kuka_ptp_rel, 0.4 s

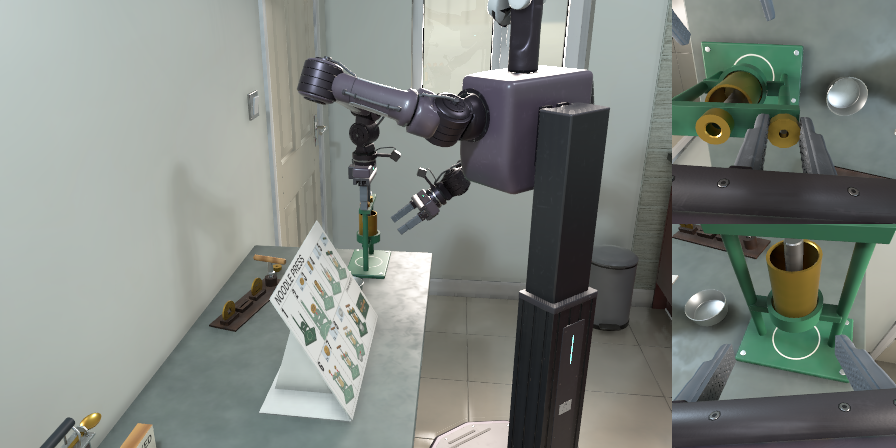R joints 80 24 -128 114 9 -31 -100, 381 123 138, 36 74 -57, 90 -44 0, 93. L joints 125 54 -133 126 -68 8 -160, 389 239 222, 1 0 -100, -70 71 -1, 27. Torso joints 852. Base. Camera -1018 1196 809, 80 -49 -36, -53 -85 -3

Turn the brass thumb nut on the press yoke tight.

R: PTP_REL {A1 0.01, A2 0.01, A3 0.01, A4 -0.05, A5 -0.02, A6 0.07, A7 0.03}
L: PTP_REL {A1 0.05, A2 -0.12, A3 -0.11, A4 -0.08, A5 0.10, A6 0.06, A7 0.00}
L: GRIP(41.9)
